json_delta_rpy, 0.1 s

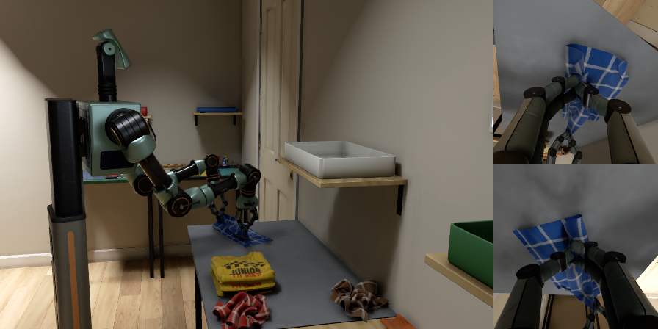R 554 -114 839, 3 21 -98, -99 16 0, 0, tips 0 -10 144, 12 1 145, -12 1 147. L 539 103 839, 5 -32 -95, 99 16 0, 0, tips 0 8 146, 12 -4 146, -12 -5 147. Base. Camera -257 -1638 1413, 47 87 -18, 88 -47 1

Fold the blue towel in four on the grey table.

{"right": {"position": {"x": 6.5, "y": -0.2, "z": -2.7}, "rotation": {"roll": -1.3, "pitch": 0.4, "yaw": -0.2}}, "left": {"position": {"x": 4.9, "y": -0.7, "z": -3.2}, "rotation": {"roll": 1.2, "pitch": -0.1, "yaw": 0.1}}}
